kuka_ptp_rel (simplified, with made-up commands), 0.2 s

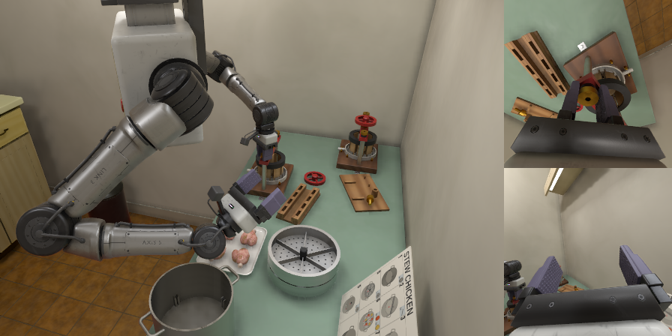R joints -59 10 25 139 -8 44 35, 199 -324 1256, 82 28 49, 28 -96 9, 94. L joints 49 50 -88 119 52 -78 -91, 356 210 1009, 0 0 -100, -28 96 0, 29. Torso joints 666. Base. Camera -6 -991 1757, 21 81 -54, 97 -25 0

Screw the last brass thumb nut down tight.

L: PTP_REL {A1 -0.65, A2 -0.02, A3 0.79, A4 0.00, A5 -0.16, A6 -0.35, A7 4.28}
L: GRIP(0.0)
